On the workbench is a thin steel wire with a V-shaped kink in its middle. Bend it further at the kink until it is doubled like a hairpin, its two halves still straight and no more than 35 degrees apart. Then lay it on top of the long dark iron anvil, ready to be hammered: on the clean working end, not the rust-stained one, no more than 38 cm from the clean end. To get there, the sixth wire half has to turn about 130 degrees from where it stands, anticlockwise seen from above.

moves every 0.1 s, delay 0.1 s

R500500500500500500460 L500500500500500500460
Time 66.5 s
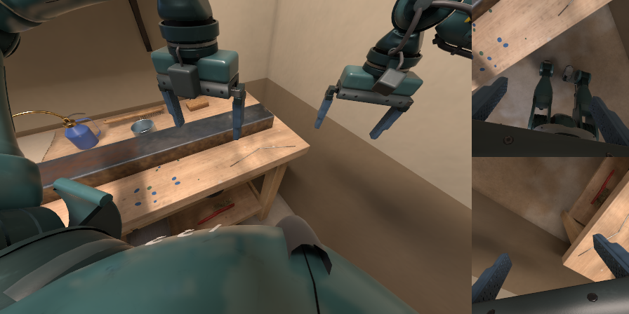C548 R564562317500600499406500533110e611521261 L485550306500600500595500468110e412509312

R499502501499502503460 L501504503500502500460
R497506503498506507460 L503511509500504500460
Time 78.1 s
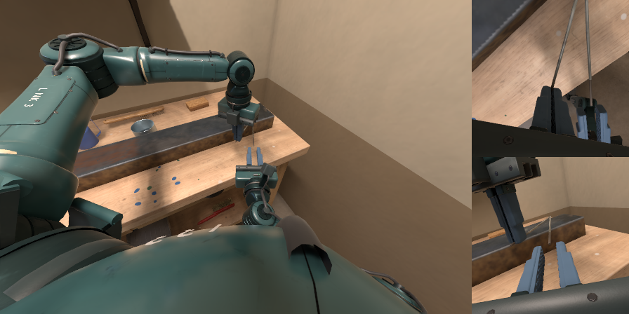C548 R514593332504500600600500496018e574610238 L501590350500600500588500452002e431530325

R499501493 L481501547500526500500
L475503545500527500500
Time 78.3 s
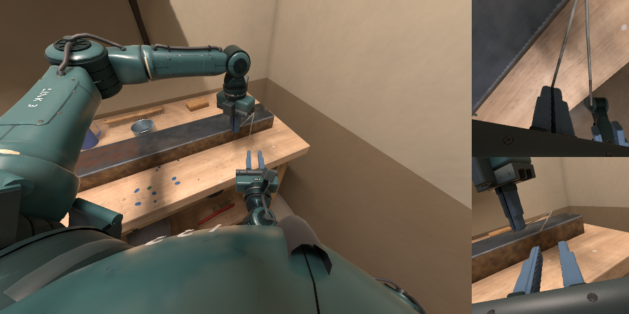C548 R514594330504500600600500496032e574611237 L497591360500600499577499436002e432531325

L472504543501527500500
L471506542501528501500
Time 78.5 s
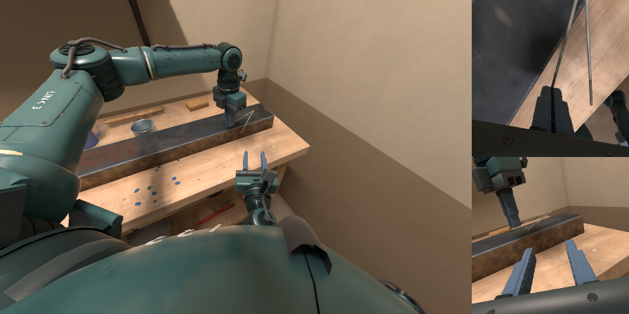C548 R514594330504500600600500496044e574611237 L491591369500600499563499423002e432533325

L470509541501528501500
L471512538501527500500
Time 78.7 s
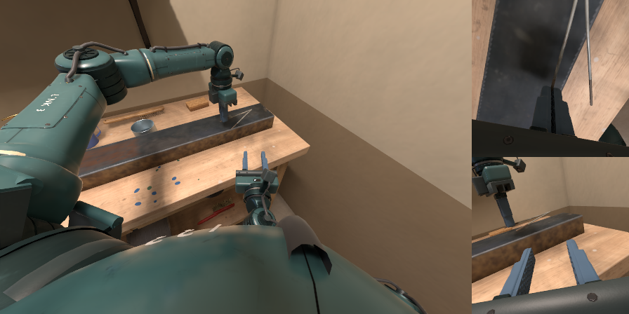C548 R514594331504500600600500496044e574611237 L485593378500600499547499412002e433535325

R500500500 L477515529501522500500
L486516518501516500500
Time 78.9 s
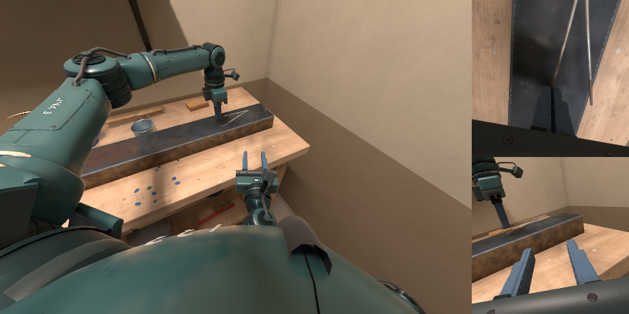C548 R514594330504500600600500496044e574611237 L480596384500600500531499405002e434537326

L494513508501509501500
L498509502
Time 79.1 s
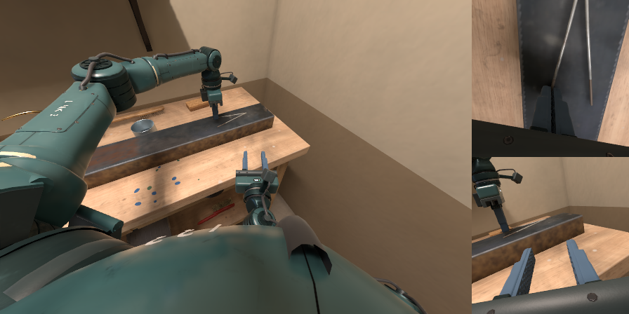C548 R514594330504500600600500496044e574611237 L478599386500600500524500403002e435539326

L501506500e502499500
L501504500
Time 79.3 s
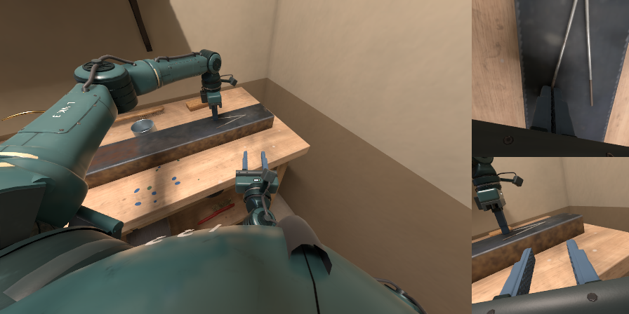C548 R514594330504500600600500496044e574611237 L479601387500600500524501403002e435539326

hold
L500502500
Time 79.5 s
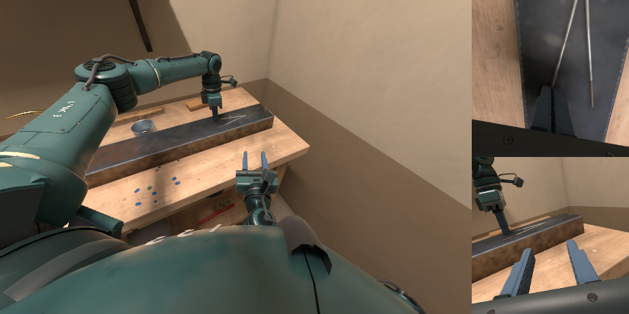C548 R514594330504500600600500496044e574611237 L479601387500600501524501403002e435539326

hold
hold
L500500500
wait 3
L500501500500500500513
hold
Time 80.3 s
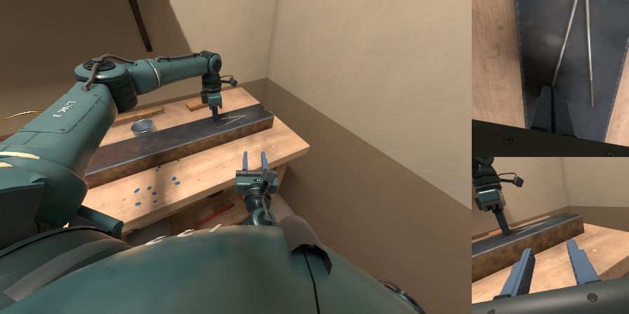C548 R514594330504500600600500496044e574611237 L479601387500600501524501403002e435539326

L500501499499500500500
hold
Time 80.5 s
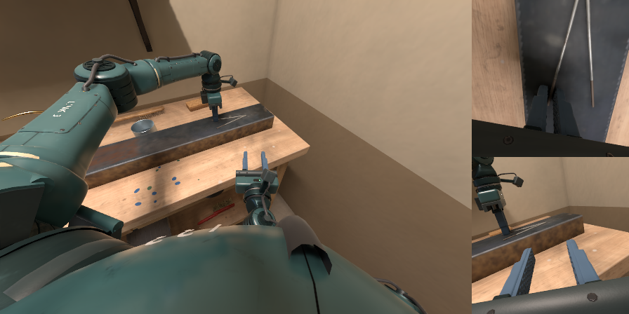C548 R514594330504500600600500496044e574611237 L478601387500600501524501403014e435539326

hold
hold
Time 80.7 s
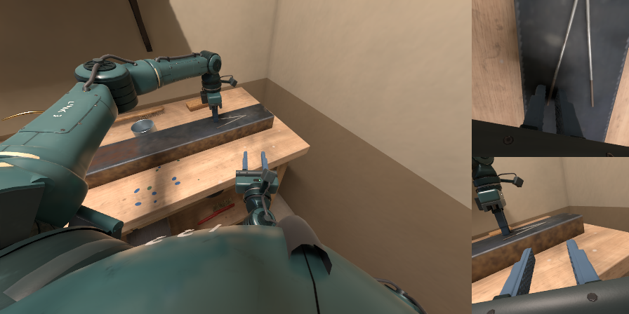C548 R514594330504500600600500496044e574611237 L479601387500600500524500403014e436539326

L500495499
L501483498
L501468496500500500525
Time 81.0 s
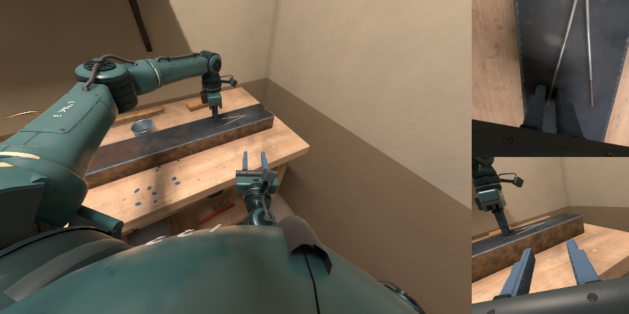C548 R514594330504500600600500496044e574611237 L479599386500600500524500403015e435538326

L501456488
L501453483500500500540
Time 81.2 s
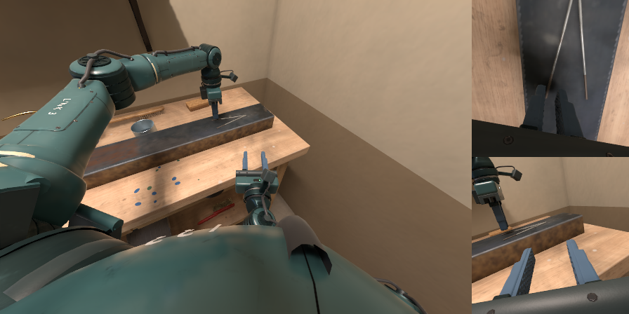C548 R514594330504500600600500496044e574611237 L479592385500600500524500403019e433534325

L502462481500500500536e486479494
L502476485
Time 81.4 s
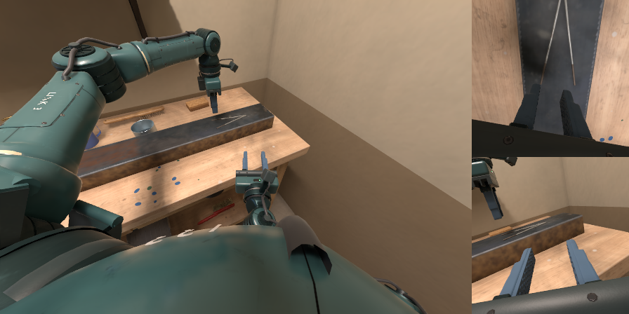C548 R514594331504500600600500496044e574611237 L479582381500600500524500403037e430530324

L501489492
hold
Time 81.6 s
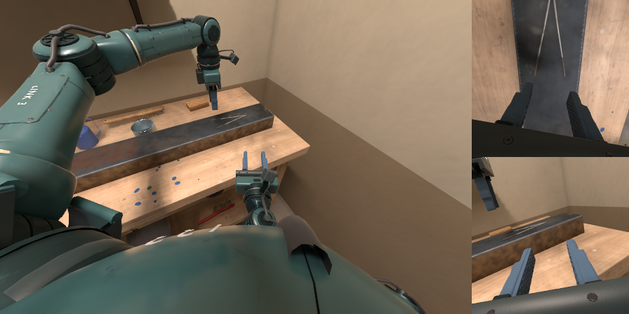C548 R514593330504500600600500496044e574611237 L480577378500600500523500403055e429528324

hold
hold
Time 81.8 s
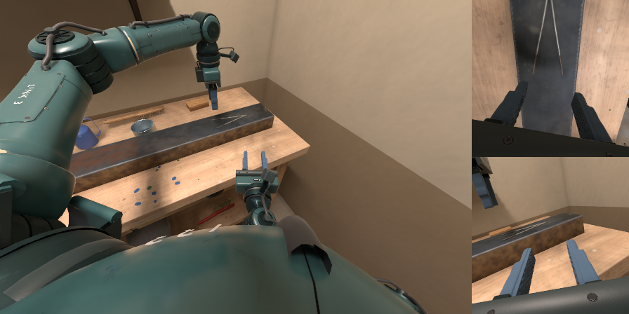C548 R514593330504500600600500496044e574611237 L479577378500600500523500403060e429528324

hold
hold
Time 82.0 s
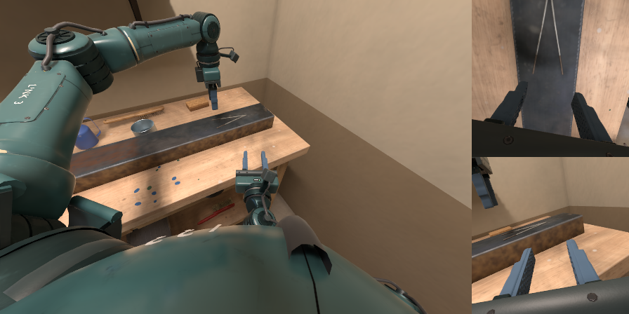C548 R514593330504500600600500496044e574611237 L479577378500600500523500403060e429528324

hold
hold
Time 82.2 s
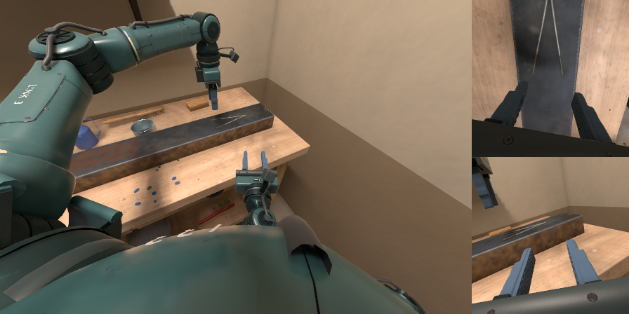C548 R514593330504500600600500496044e574611237 L479577378500600500523500403060e429528324

hold
hold
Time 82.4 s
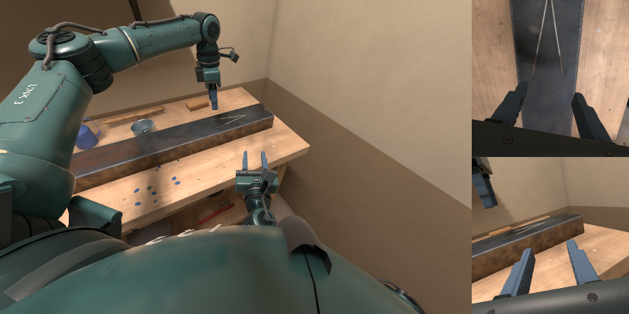C548 R514593330504500600600500496044e574611237 L479577378500600500523500403060e429528324

hold
hold
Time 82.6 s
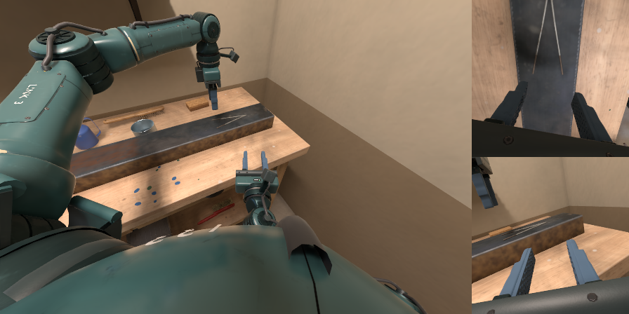C548 R514593330504500600600500496044e574611237 L479577378500600500523500403060e429528324

done
